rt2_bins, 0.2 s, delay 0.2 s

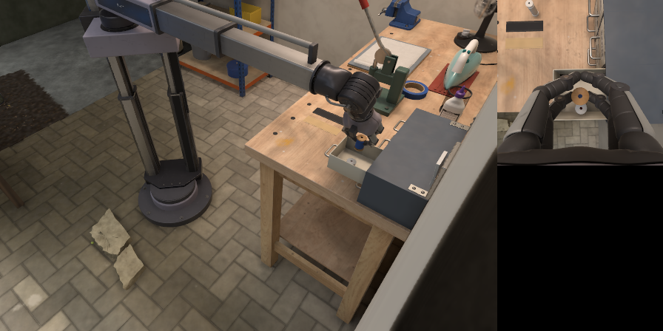R 731 785 188, -37 37 -85, 70 71 0, 0, tips 18 -5 146, 18 8 146, -18 14 147, -18 -15 147. Camera 1432 405 820, -70 4 -71, 9 100 -3

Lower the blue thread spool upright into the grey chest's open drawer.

0 128 128 114 128 128 128 254 128 128 128 128 128 128 128 128 128 128 128 128
